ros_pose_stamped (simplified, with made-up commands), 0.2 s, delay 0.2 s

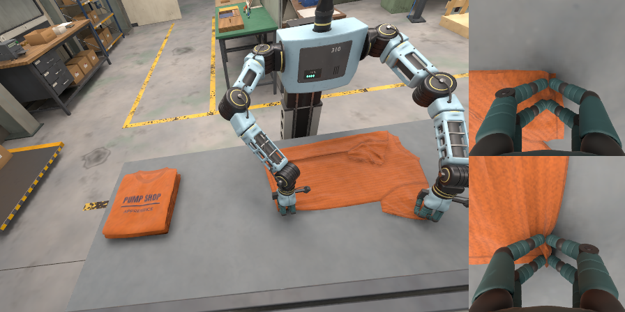R 505 -225 814, 0 0 -100, 100 6 0, 0, tips 19 -10 127, 19 6 126, -19 8 127, -19 -8 127. L 593 268 815, 0 0 -100, 86 -50 0, 0, tips 19 10 127, 19 -6 126, -19 -5 126, -19 5 126. Base. Camera 971 -354 1635, -70 -5 -71, 6 99 -13
right_pose: {position: {x: 0.5051, y: -0.2245, z: 0.8141}, orientation: {x: -0.686, y: -0.727, z: -0.001, w: 0.000}}
right_gripper: {position: 0.0000}
right_thumb: {thumb_x: 0.0189, thumb_y: -0.0098, thumb_z: 0.1269}
right_index: {index_x: 0.0186, index_y: 0.0059, index_z: 0.1258}
right_middle: {middle_x: -0.0186, middle_y: 0.0075, middle_z: 0.1267}
right_ring: {ring_x: -0.0186, ring_y: -0.0080, ring_z: 0.1269}
left_pose: {position: {x: 0.5935, y: 0.2679, z: 0.8148}, orientation: {x: 0.867, y: 0.499, z: 0.001, w: 0.001}}
left_gripper: {position: 0.0000}
left_thumb: {thumb_x: 0.0186, thumb_y: 0.0098, thumb_z: 0.1270}
left_index: {index_x: 0.0186, index_y: -0.0058, index_z: 0.1260}
left_middle: {middle_x: -0.0186, middle_y: -0.0054, middle_z: 0.1259}
left_ring: {ring_x: -0.0186, ring_y: 0.0052, ring_z: 0.1256}
base: {forward: 0.0000, left: 0.0000, turn_left: 0.000}

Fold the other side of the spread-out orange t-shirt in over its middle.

right_pose: {position: {x: 0.5006, y: -0.2249, z: 0.8136}, orientation: {x: -0.687, y: -0.727, z: -0.001, w: 0.001}}
right_thumb: {thumb_x: 0.0189, thumb_y: 0.0071, thumb_z: 0.1203}
right_index: {index_x: 0.0186, index_y: -0.0162, index_z: 0.1131}
right_middle: {middle_x: -0.0186, middle_y: -0.0168, middle_z: 0.1127}
right_ring: {ring_x: -0.0186, ring_y: 0.0168, ring_z: 0.1129}
left_pose: {position: {x: 0.5896, y: 0.2706, z: 0.8148}, orientation: {x: 0.867, y: 0.499, z: 0.000, w: 0.001}}
left_thumb: {thumb_x: 0.0186, thumb_y: -0.0060, thumb_z: 0.1203}
left_index: {index_x: 0.0186, index_y: 0.0155, index_z: 0.1143}
left_middle: {middle_x: -0.0186, middle_y: 0.0157, middle_z: 0.1140}
left_ring: {ring_x: -0.0186, ring_y: -0.0147, ring_z: 0.1149}
base: {forward: 0.0001, left: 0.0000, turn_left: 0.000}
